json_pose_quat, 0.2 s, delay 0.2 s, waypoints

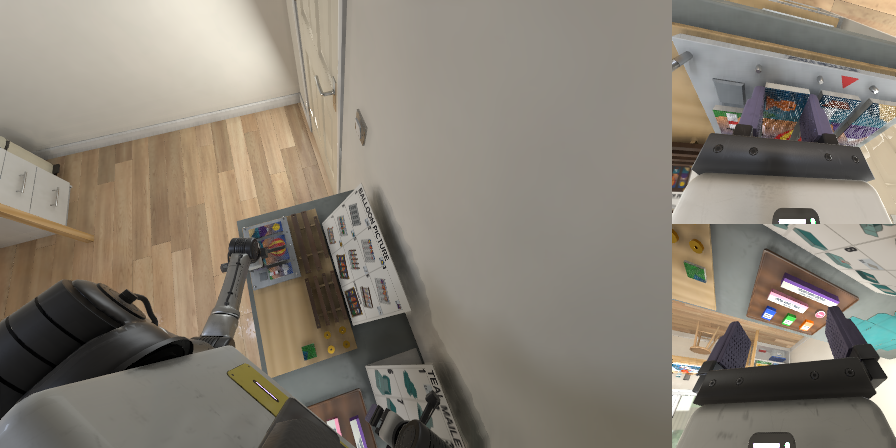R 74 -210 1077, -20 7 -98, -7 -100 -6, 94. L 217 395 858, 0 0 -100, 63 77 0, 44. Base. Camera 206 31 1795, 30 20 -93, 56 -83 0
{"right": {"position": [0.074, -0.210, 1.077], "rotation": [0.033, -0.994, 0.031, 0.104], "gripper": 0.094}, "left": {"position": [0.217, 0.395, 0.858], "rotation": [0.001, -0.336, -0.942, 0.001], "gripper": 0.044}, "base": [0.000, 0.000, 0.000]}

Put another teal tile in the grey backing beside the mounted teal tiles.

{"left": {"position": [0.217, 0.395, 0.855], "rotation": [0.001, -0.339, -0.941, -0.001], "gripper": 0.035}}
